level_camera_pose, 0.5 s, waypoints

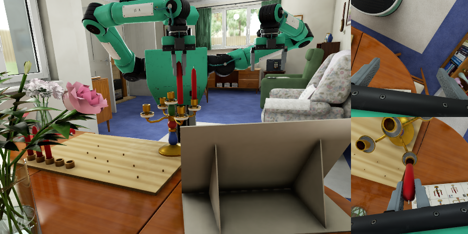R 10 72 876, -1 100 0, 100 1 10, 20. L 381 83 1042, 0 100 0, 99 0 -10, 110. Base. Camera 427, -1 26 97, 100 5 0
R503518469499600500600501510020 L595521510500600500599500490110 B500500500

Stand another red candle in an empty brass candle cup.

R503518469500600500600500510009
